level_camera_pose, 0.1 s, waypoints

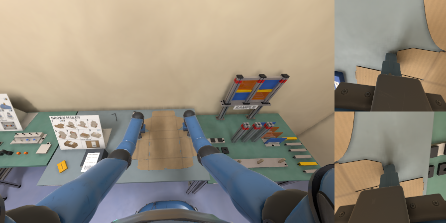R 174 855 514, 14 99 1, 99 -14 5, 0. L -219 856 493, -14 99 -1, 99 14 5, 0. Base. Camera 869, 0 76 65, 100 0 0
R544714378514599501599486505000 L445714373486599499599514505000 B500500500

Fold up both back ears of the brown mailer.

R542714378513599501599487506000 L447714373486599499599514505000
